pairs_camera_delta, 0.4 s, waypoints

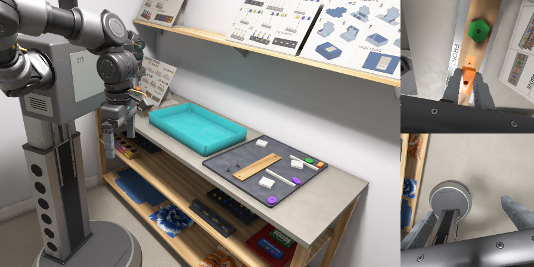R -216 26 772, -8 89 44, -22 42 -88, 110. L -419 -310 1862, -9 89 45, 82 -19 54, 21. Base. Camera 733, 9 -89 -44

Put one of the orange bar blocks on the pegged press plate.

R: position x=+1 y=+1 z=+0 | L: position x=+2 y=+19 z=+10 rotation rx=+0.1 ry=+0.0 rz=+0.1 grip=-8 | base forward=+0 left=+0 turn_left=+0.0
